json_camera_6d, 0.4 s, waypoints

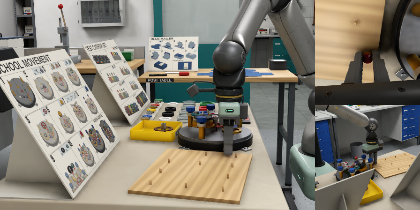R 174 107 1069, 2 98 19, 12 -19 97, 15. Base. Camera 337, -2 -98 -19
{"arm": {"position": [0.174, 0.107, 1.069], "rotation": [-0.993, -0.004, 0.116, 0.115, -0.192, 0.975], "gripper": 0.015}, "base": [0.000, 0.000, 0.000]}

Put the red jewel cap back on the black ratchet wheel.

{"arm": {"position": [0.163, 0.035, 1.075], "rotation": [-0.992, -0.004, 0.123, 0.121, -0.191, 0.974], "gripper": 0.000}, "base": [0.000, 0.000, 0.000]}
